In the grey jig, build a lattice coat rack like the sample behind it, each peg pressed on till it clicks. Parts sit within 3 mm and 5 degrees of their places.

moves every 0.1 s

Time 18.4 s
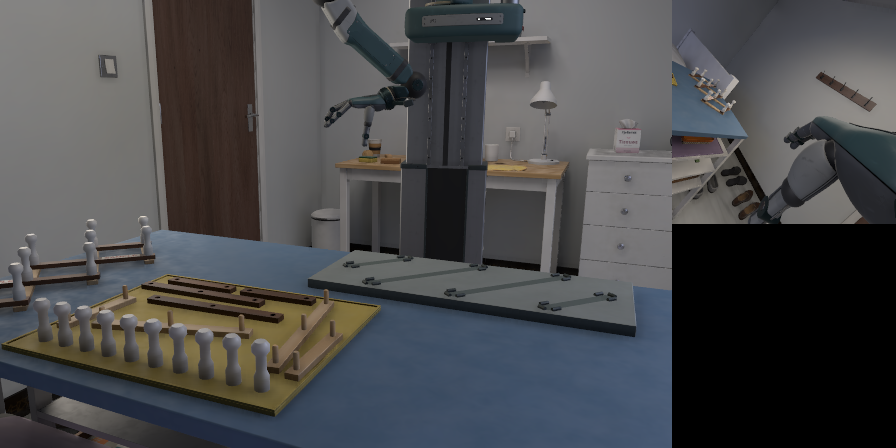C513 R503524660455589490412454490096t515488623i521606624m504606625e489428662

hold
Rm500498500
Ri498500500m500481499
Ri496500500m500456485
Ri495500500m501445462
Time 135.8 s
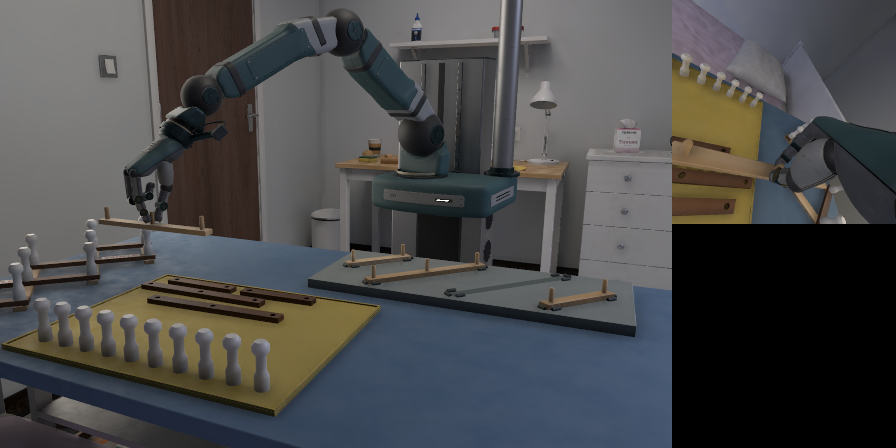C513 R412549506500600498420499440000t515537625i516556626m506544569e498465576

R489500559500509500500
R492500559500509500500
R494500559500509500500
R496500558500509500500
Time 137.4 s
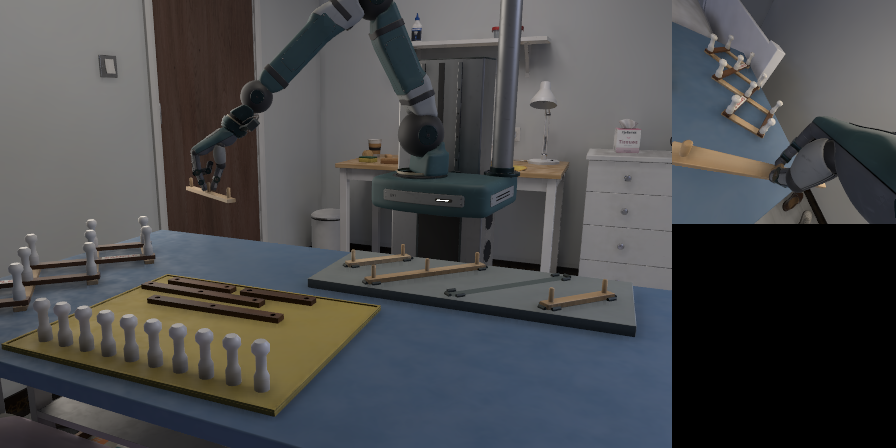C513 R420549590498600497401497487000t515537625i516556626m506544569e517442610

R504500511
hold
hold
hold
hold
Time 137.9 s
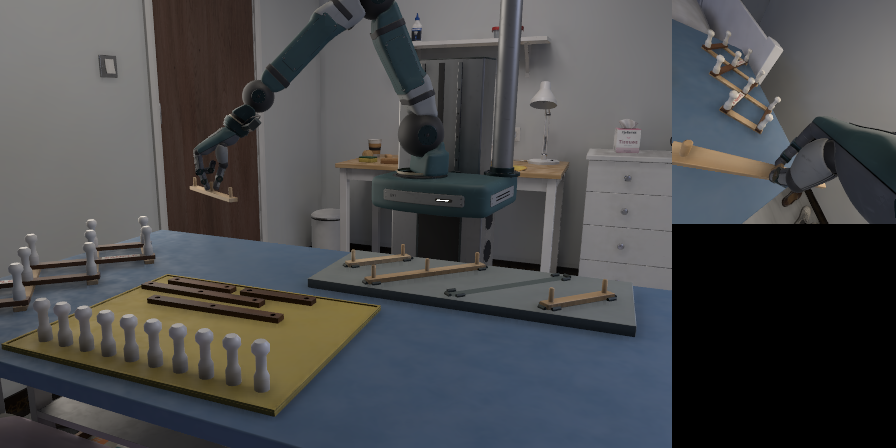C513 R421549592498600498401498488000t515537625i516556626m506544569e518442611

B499500506
B497500516
B495500529
R500499500500500501500 B494500541
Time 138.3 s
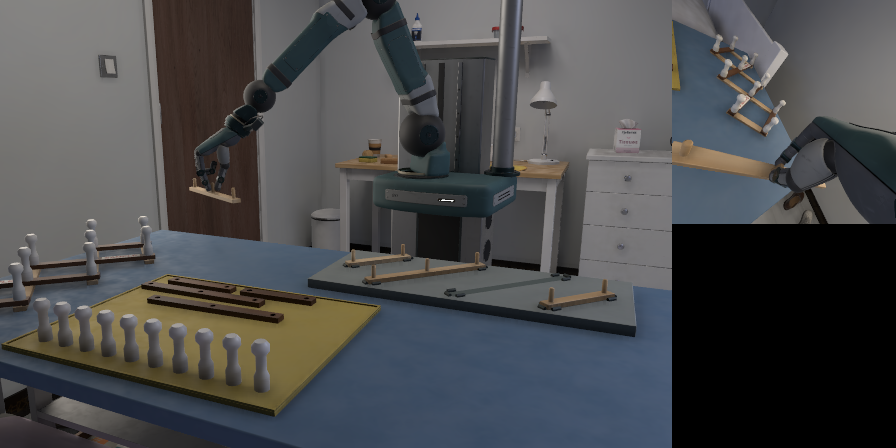C513 R423549587499600497401498484000t515537625i516556626m506544569e519442610

R500500499 B493500551
R501500499500500500500 B491499560
B489499567
R500499500 B488499573
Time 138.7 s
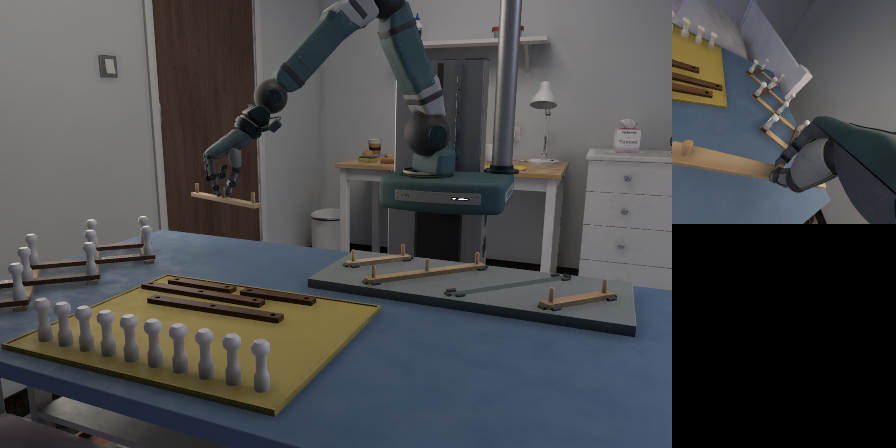C513 R434549568499600497406498467000t515537625i516556626m506544569e525442608

B488499577
R500500499 B488499580
B487499580
B487499579
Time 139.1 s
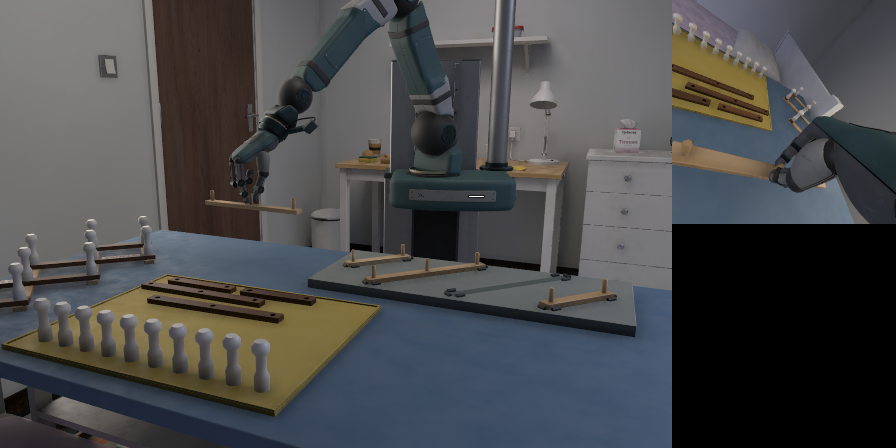C513 R453549546499600497416498446000t515537625i516556626m506544569e532442605

B488499576
B489499572
B490499564
B491499556
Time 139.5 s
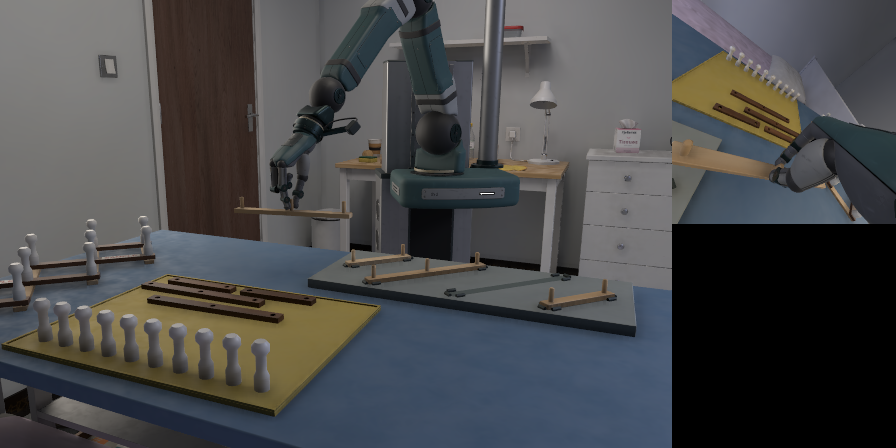C513 R475549531500600497429498430000t515537625i516556626m506544569e540442605

R500500500 B493499547
R500500500 B494500536
B496500524
R499500500 B498500513
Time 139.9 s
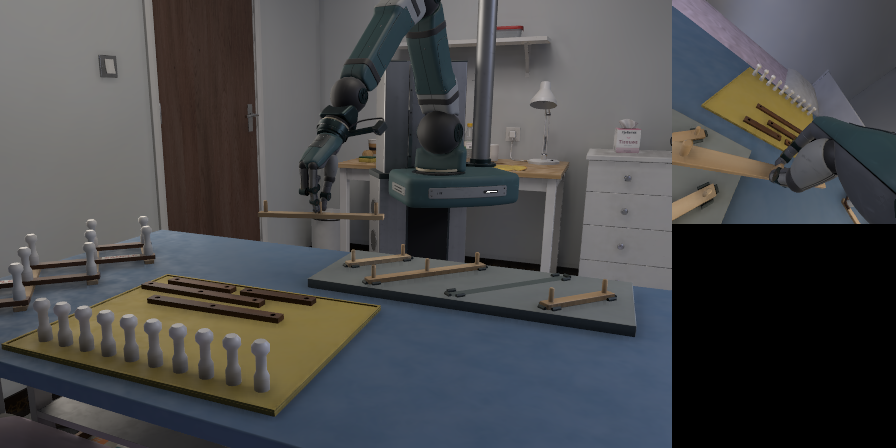C513 R488549525500600497437498422000t515537625i516556626m506544569e544442606

R499500500 B501500508
B503500515
B506500530
R501500500 B509500546
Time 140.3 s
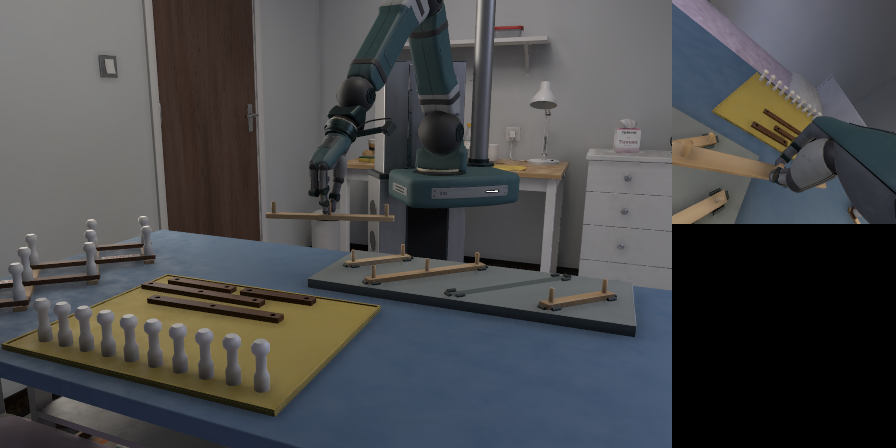C513 R493549521501600497441498419000t515537625i516556626m506544569e546442604

B512500558
R501500499 B514501567
B515501574
B516501576
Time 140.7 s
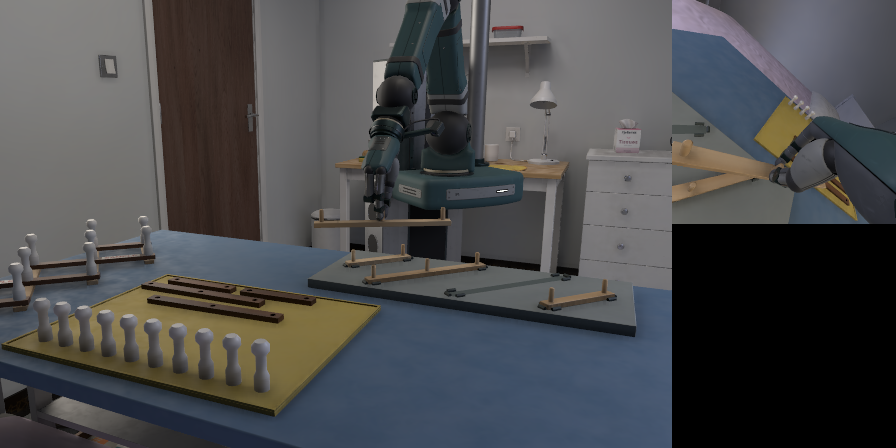C513 R519549505501600497457498410000t515537625i516556626m506544569e555442597

B516501576
B515501572
B513501565
B511500553
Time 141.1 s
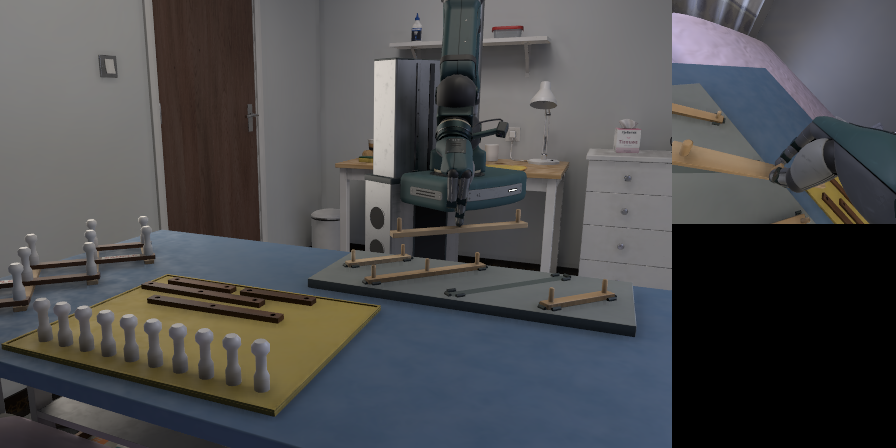C513 R551549494502600497477498403000t515537625i516556626m506544569e567442591

B509500540
B506500526
R499500500 B502500512
hold
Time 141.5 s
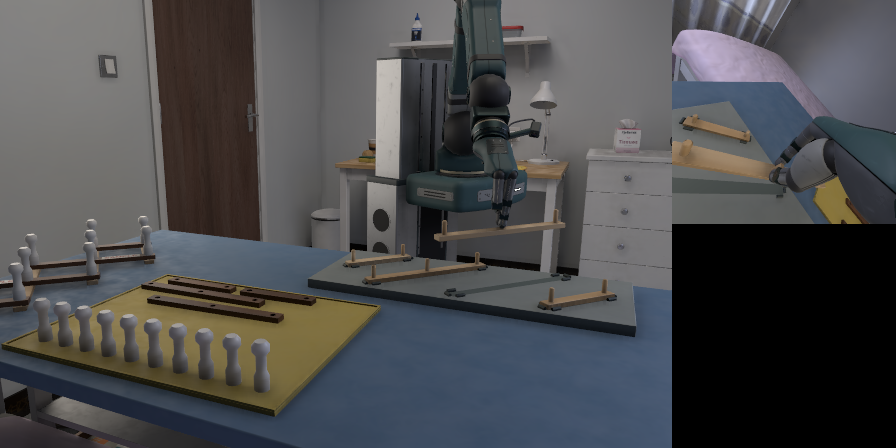C513 R565549491502600498485498401000t515537625i516556626m506544569e573442590

hold
hold
hold
hold
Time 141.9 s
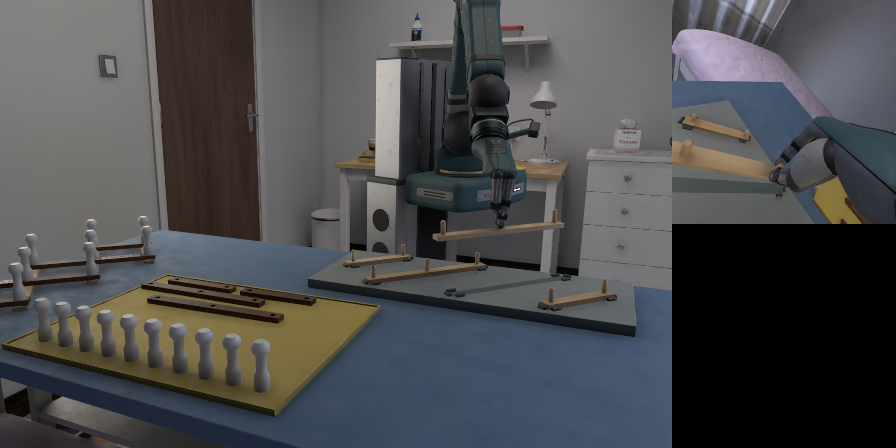C513 R564549491502600497485498401000t515537625i516556626m506544569e572442590

R506503502499498500500
R513507504499497501500
R515516506499496501500
R512525505499497500500
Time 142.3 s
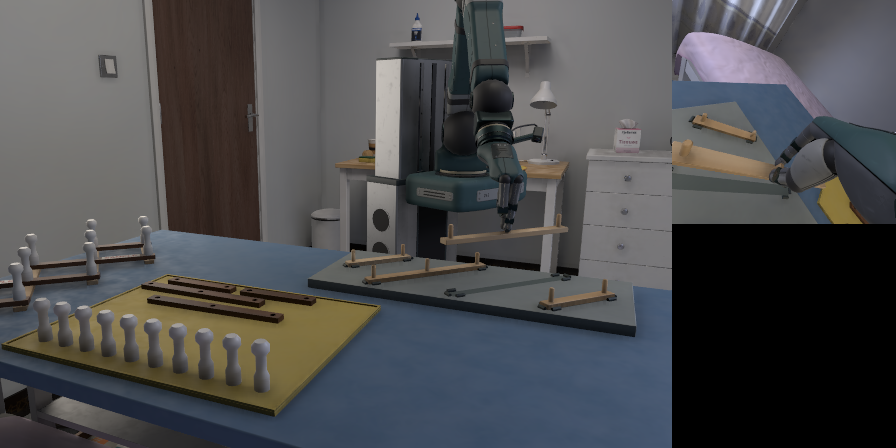C513 R568553493501600496489496401000t515537625i516556626m506544569e573442589

R508532503
R504533501
R502529501500499500500
R501523500
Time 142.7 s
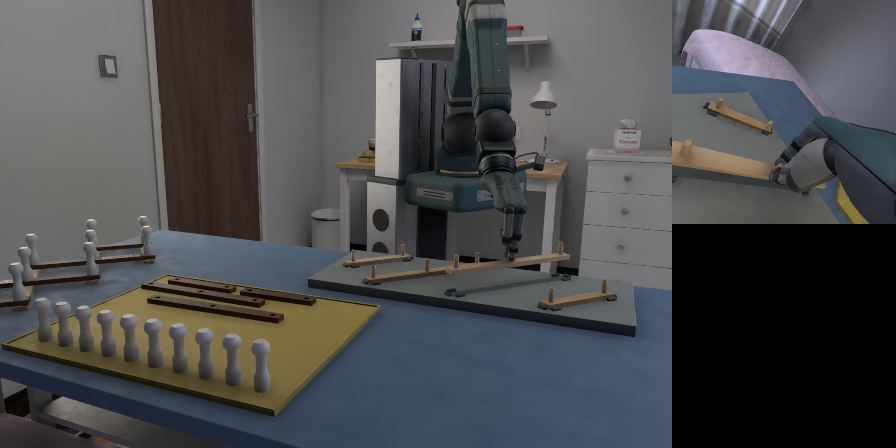C513 R570566493501600496490496401000t515537625i516556626m506544569e573446580

R501516500
R500510500
R500504500
hold
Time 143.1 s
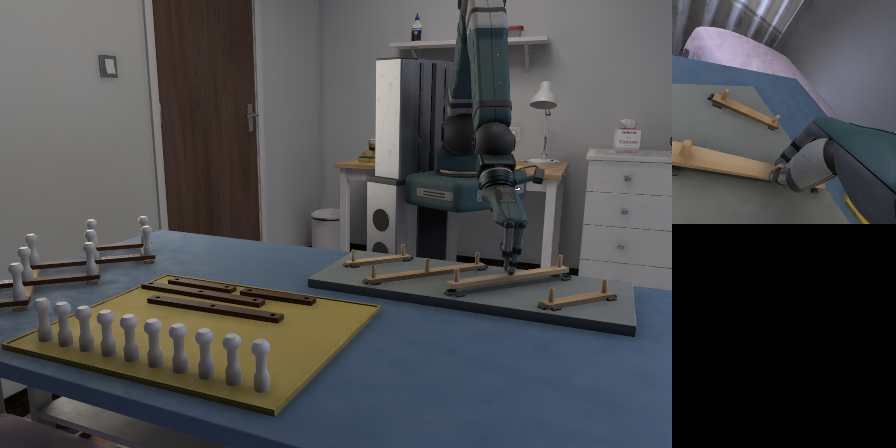C513 R570571493501600496490496401000t515537625i516556626m506544569e573448577

R500500500
hold
hold
R500502500499500500500
R501504500
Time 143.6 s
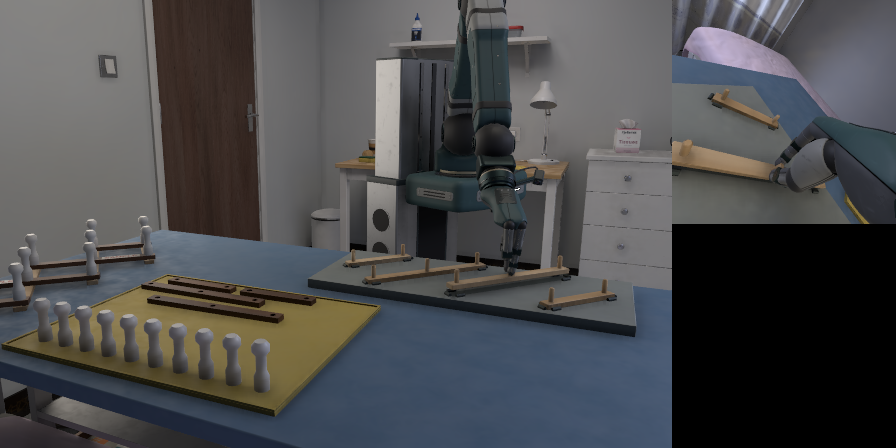C513 R570571493501600495490495401000t515537625i516556626m506544569e573448577

R501505500
R500503499
R500502499
R501501500
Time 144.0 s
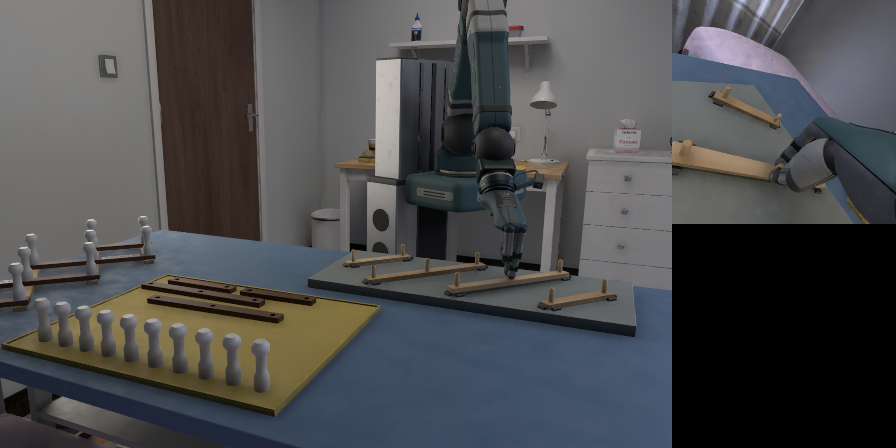C513 R571573493501600495490495401000t515537625i516556626m506544569e573449575

R501501501
R501501502
R499501502
R499501501500501500500
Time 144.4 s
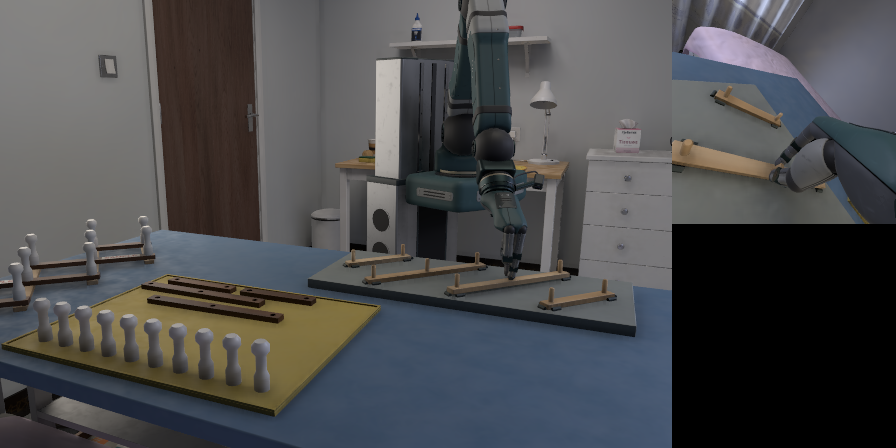C513 R571573494501600495490495401000t515537625i516556626m506544569e573449575

R499502500
R499502499
R500501499
R500501500
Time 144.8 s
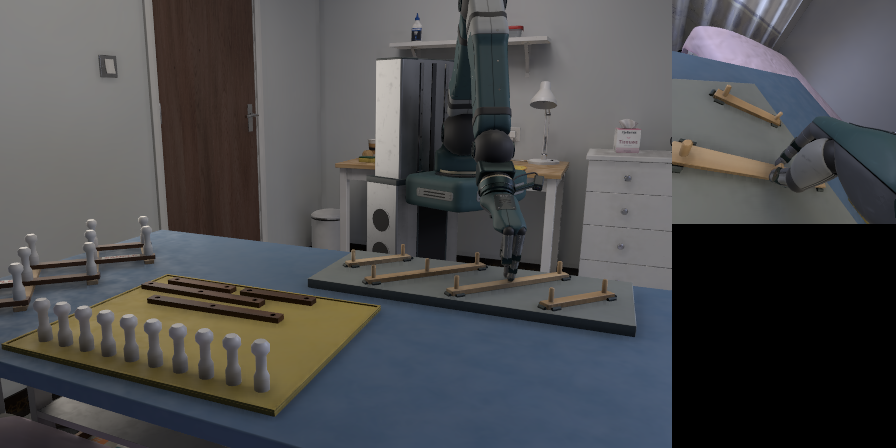C513 R571574493502600495490495401000t515537625i516556626m506544569e573450575

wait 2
R501501500500500500500t501503499i501496499m500500499
Rt500501500i500499500m500500499
R500500500t500499500i500501500m500500501
Rt500497500i500503500m500500501
Rt500495500i499505500
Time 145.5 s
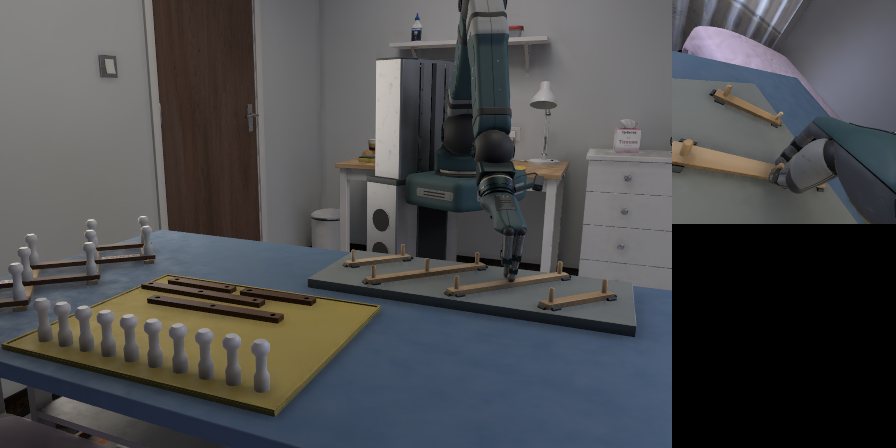C513 R571574493502600495490495401001t515535625i516558626m506544569e573450575

Rt500493500i499507499m500500502
Rt500496499i499504499
Rm500500502
Rm500500502
Rm500500502
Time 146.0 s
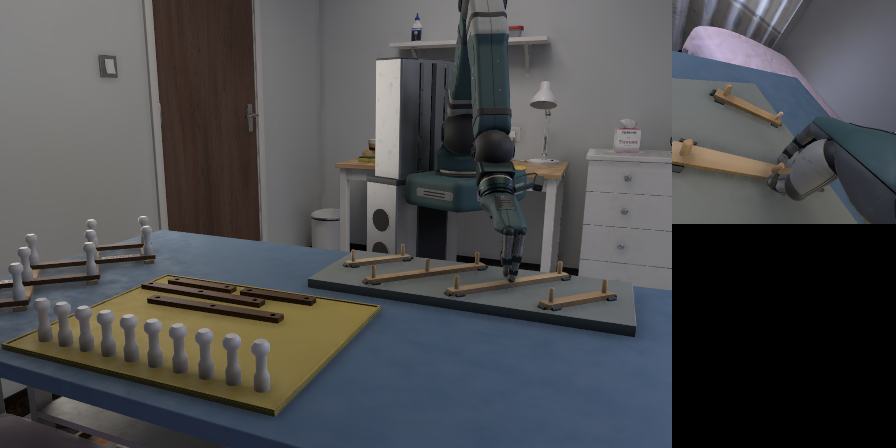C513 R571574493502600495490495401008t515531624i515563625m506544572e573450575

R500498500t500495500i500505500
R500488500m500500501
R498475500
R494463497500501500500
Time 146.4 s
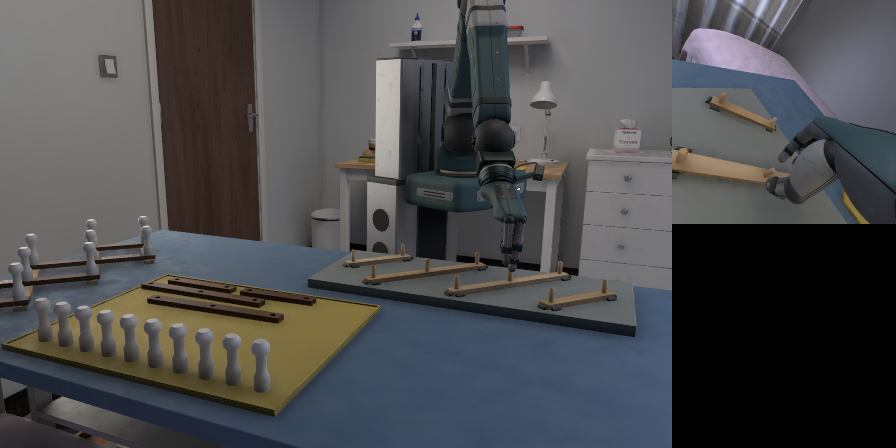C513 R570567493501600495490495401015t515526624i515568625m506544574e573447578

R487458491500503500500
R474464483501506499500
R462475476501508499500
R453488473501510499500
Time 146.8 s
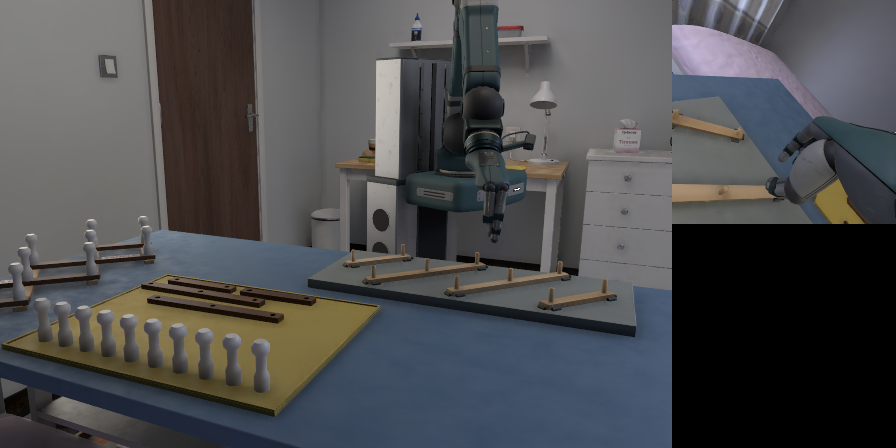C513 R558553485502600496480496402015t515526624i515568625m506544574e571445584

R448496473500510499500
R446499476500510500500
R445500479500510500500
R444500482500510500500
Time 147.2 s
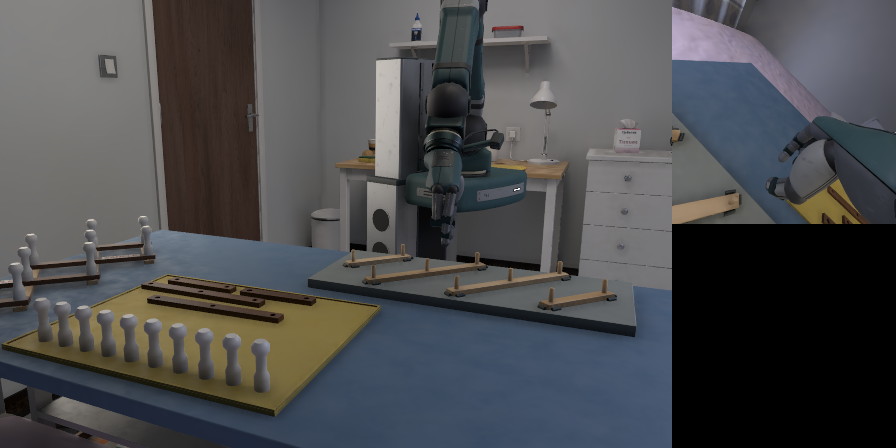C513 R536553476503600496466497406015t515526624i515568625m506544574e564450576

R443500484500510500500
R443500486500509500500
R442501488500509500500
R442501491500509499500
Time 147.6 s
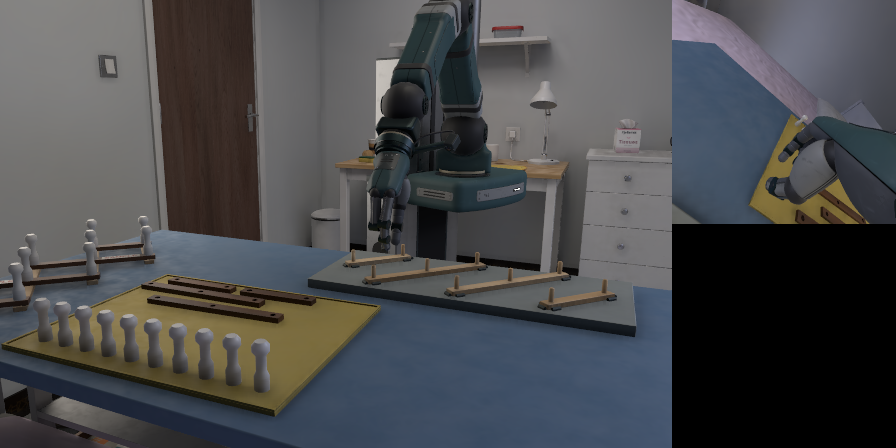C513 R513553469503600496454498411015t515526624i515568625m506544574e554457569

R441500493500510499500
R441499495499509500500
R441500497499509500500
R442500500500509500500
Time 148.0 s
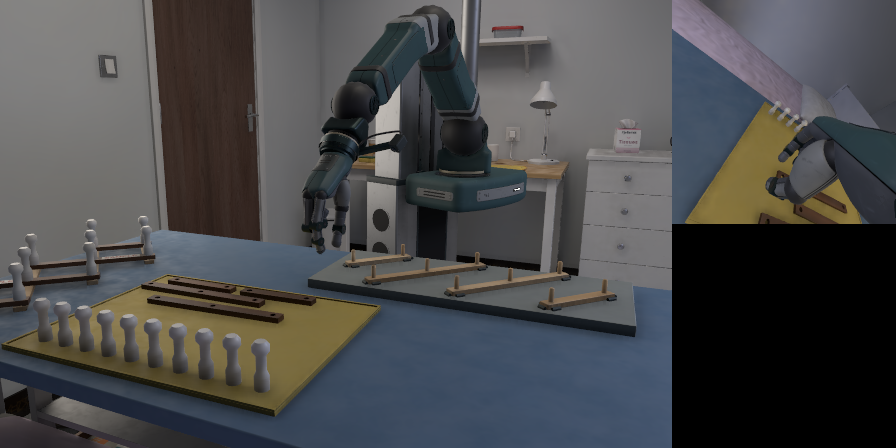C513 R489553467504600496442499418015t515526624i515568625m506544574e544465565

R443500502500508500500
R449500503500507500500
R457500504500506500500
R468500504500505500500
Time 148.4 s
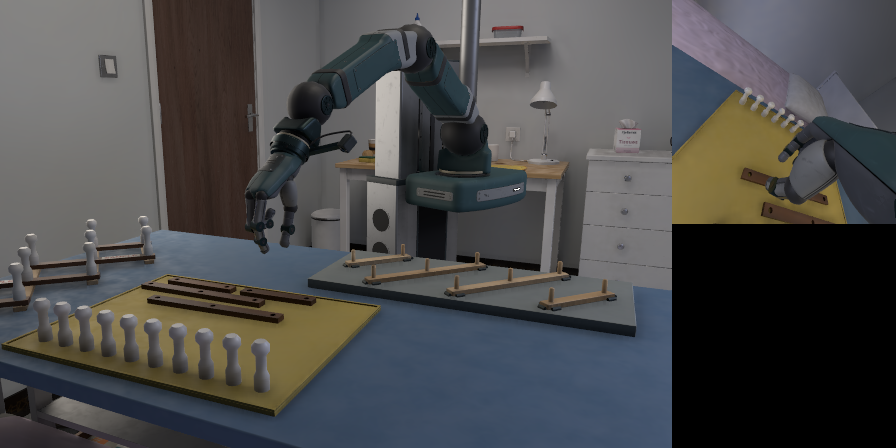C513 R469553468505600496434500425015t515526624i515568625m506544574e534475563

R477499504499504500500
R487500502
hold
hold
hold
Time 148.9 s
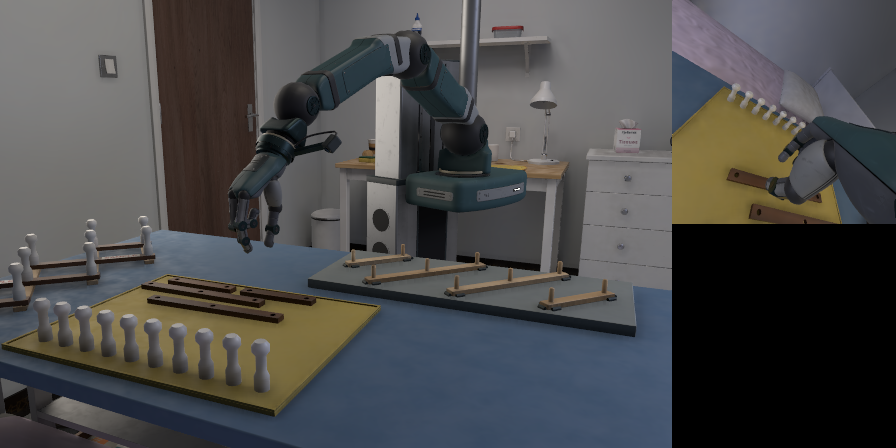C513 R465553469504600495432499426015t515526624i515568625m506544574e531478562

hold
B496500503
B488500507
B478500513
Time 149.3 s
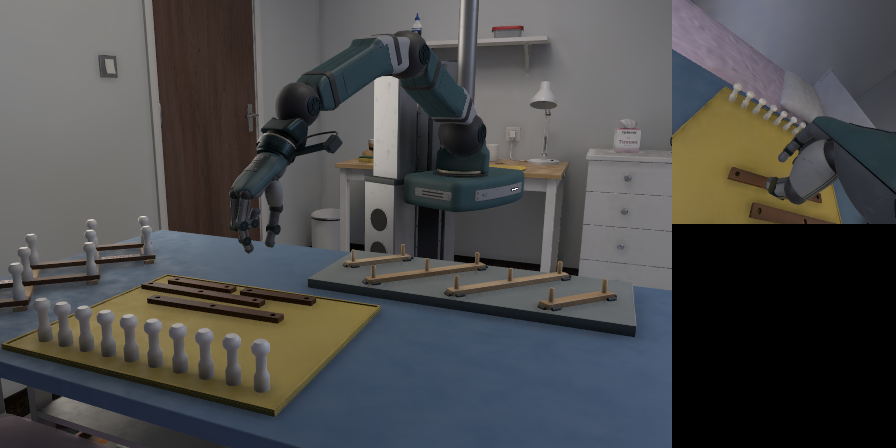C513 R465553470504600495433499425015t515526624i515568625m506544574e531478564

B469500518
B461499523
R501499500 B453499527
B447499530
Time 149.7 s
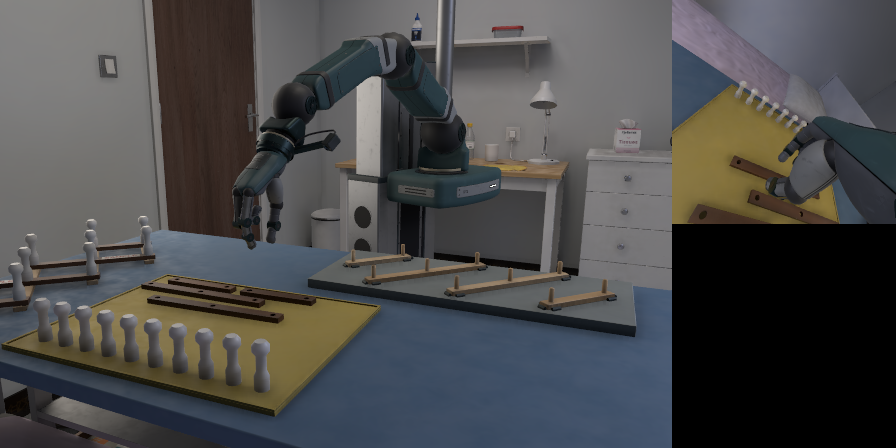C513 R464553476505600496439499421015t515526624i515568625m506544574e525478573

B441498533
B436498538
R500500500 B432498539
B430497539
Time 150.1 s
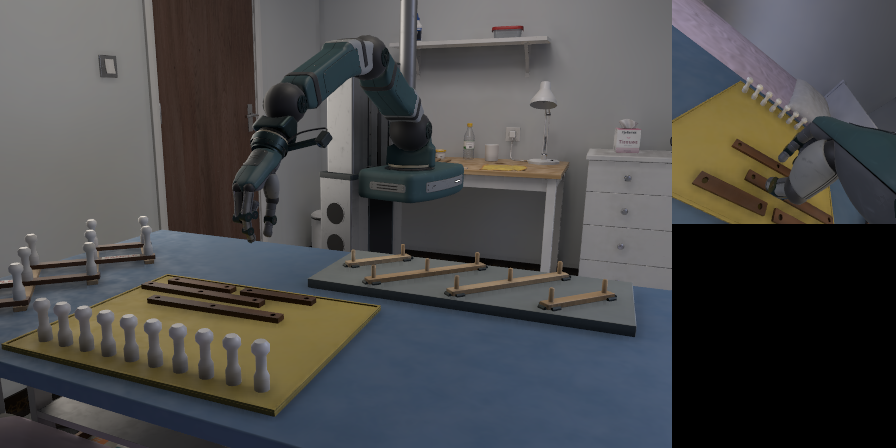C513 R463553485505600496448499415015t515526624i515568625m506544574e512477588

B428497542
R501500500 B427497540
B428497539
B430497540
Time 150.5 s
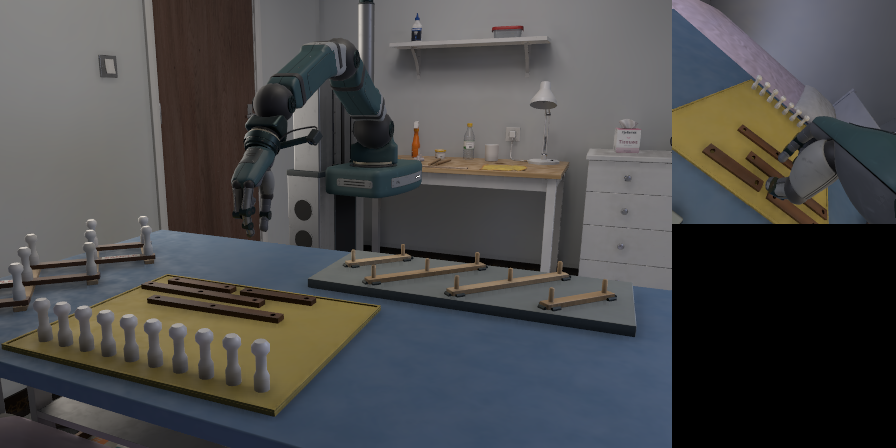C513 R460553495506600497459499409015t515526624i515568625m506544574e497477603

B434498537
B437498534
R499500500 B443498532
B449498530
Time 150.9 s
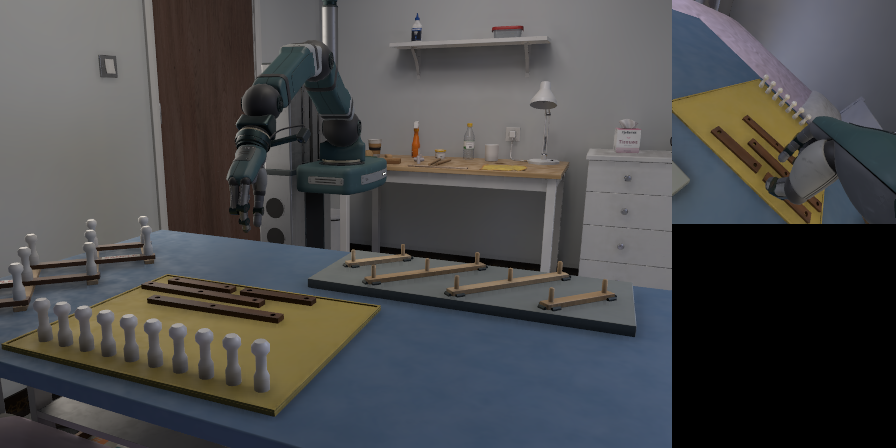C513 R457553504506600497468499405015t515526624i515568625m506544574e482477615

B456499524
B464499520
B472499516
R500500500 B481499511
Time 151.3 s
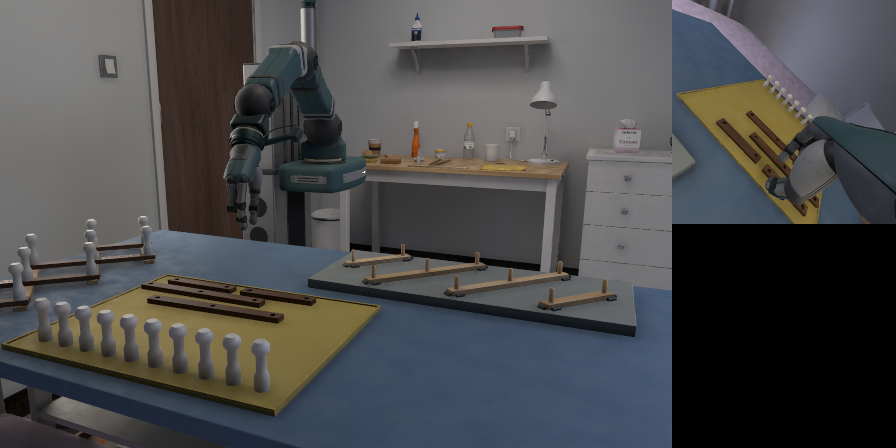C513 R455553508506600498474499404015t515526624i515568625m506544574e472477621

B491499504
hold
hold
hold
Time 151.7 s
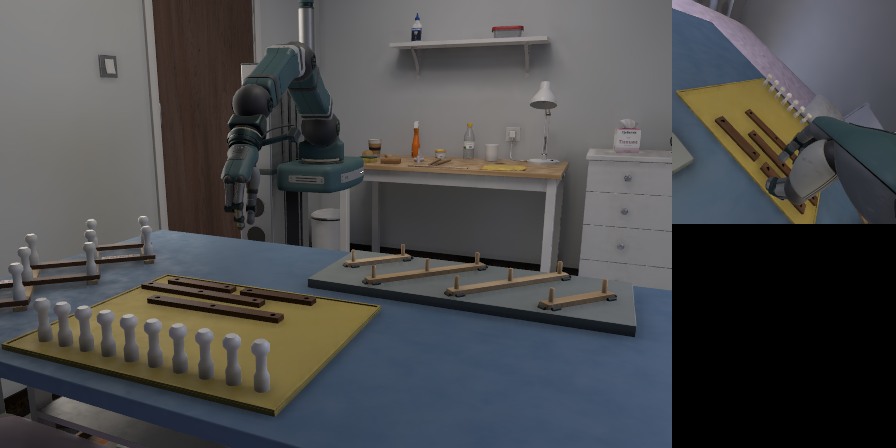C513 R454553508506600498474499404015t515526624i515568625m506544574e470477622

hold
R490500496500501500500 B500500500
R480501492500503500500
R468505488500504500500
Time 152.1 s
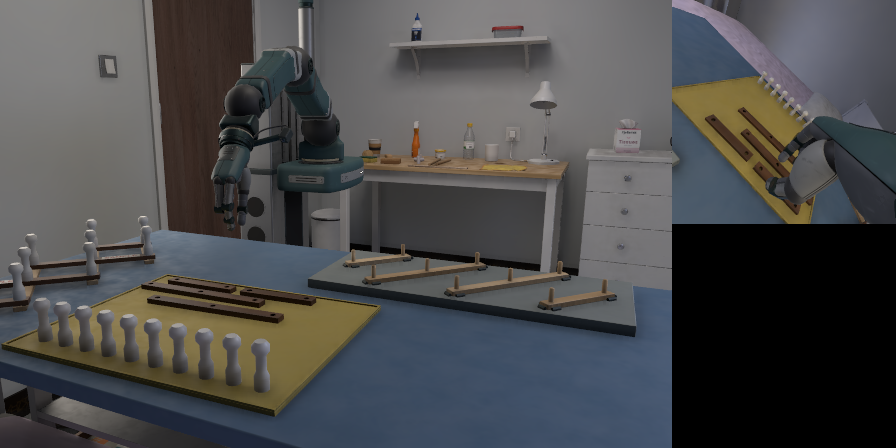C513 R448553506506600498471500404015t515526624i515568625m506544574e468480621

R463509487500505500500
R463518488500505500500
R468526490500504500500
R480530494
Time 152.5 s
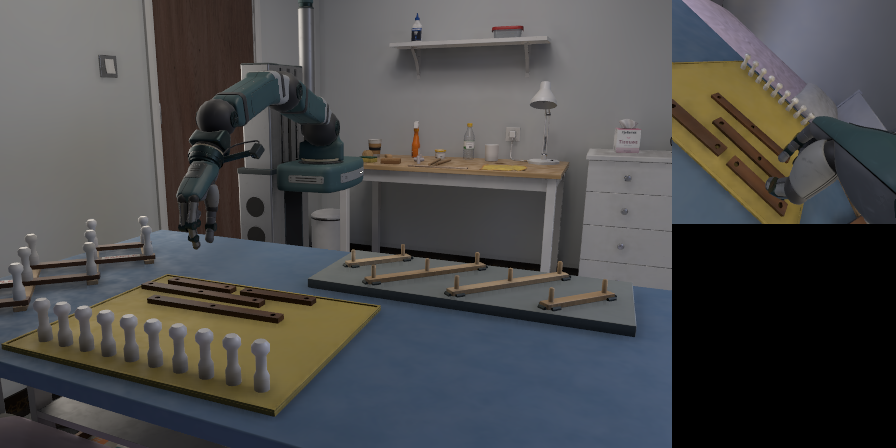C513 R434562501506600498465500406015t515526624i515568625m506544574e462495616

R491529498
R498521500
R500514501
R500507500
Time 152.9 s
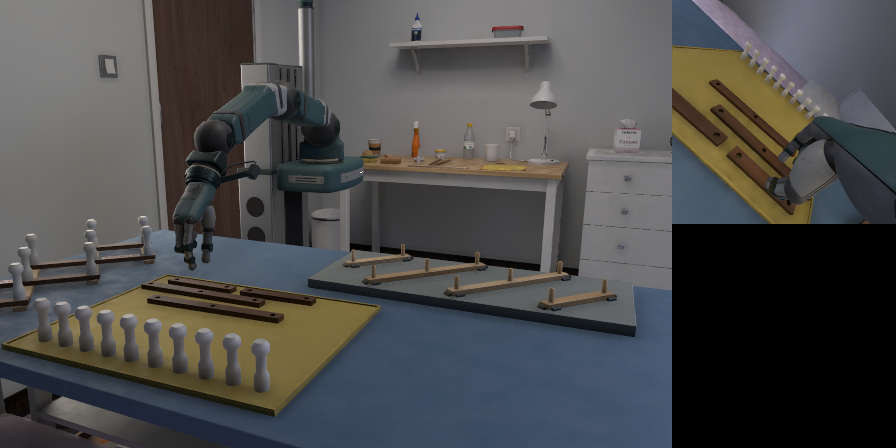C513 R433570501506600498465500406015t515526624i515568625m506544574e461501614

hold
hold
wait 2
R500505501
R500511501
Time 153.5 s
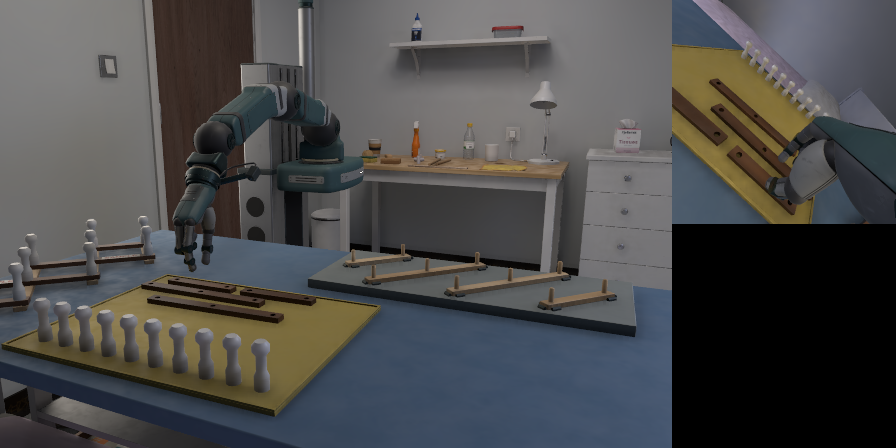C513 R433571501506600498465500406015t515526624i515568625m506544574e461501614

R500514501
R500514501
R500513501
R500511500
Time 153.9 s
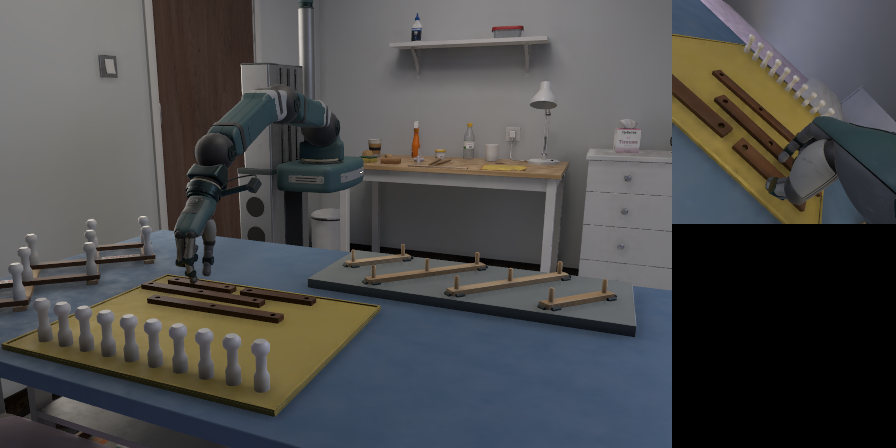C513 R433577502506600498465500406015t515526624i515568625m506544574e460503614

R500508500
R501505500
R500504500
R500504500
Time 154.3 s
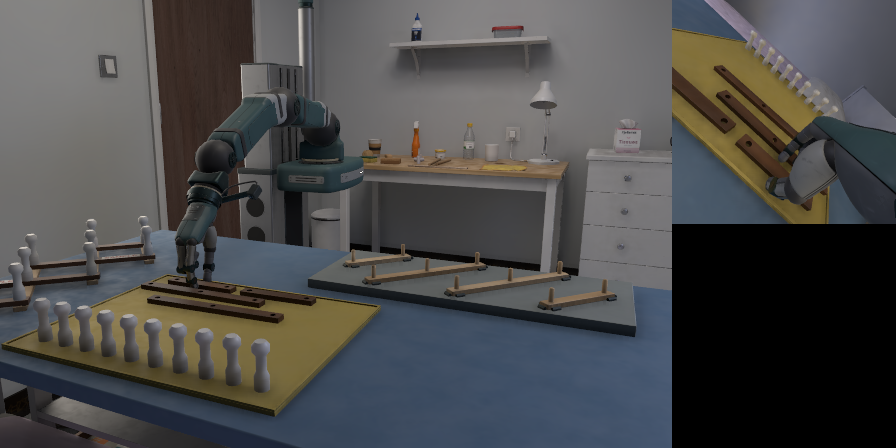C513 R433579501506600498465500406015t515526624i515568625m506544574e460505613

R500503500
R500503501
hold
Rt501503500i500497500m500499499
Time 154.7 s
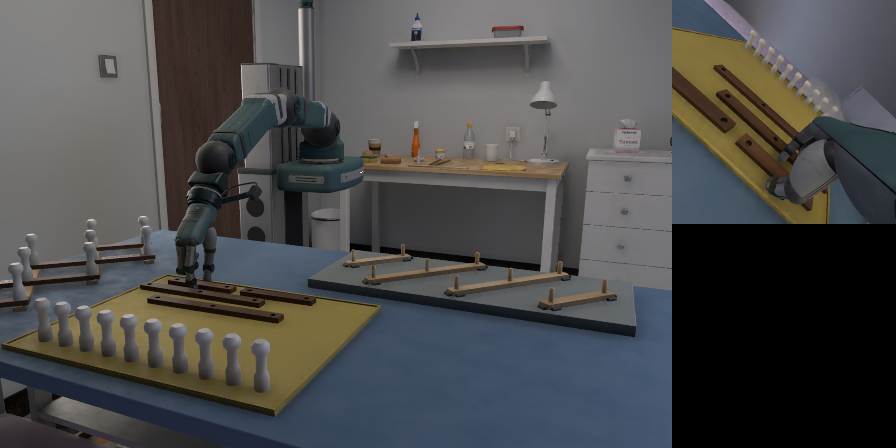C513 R433580501505600497465499406015t515526624i515568625m506544574e460505613

R500503500m500499497
hold
Rt500502500m500500497
Rt500502500i500497499
R500502501t500503500i500495499m500500498
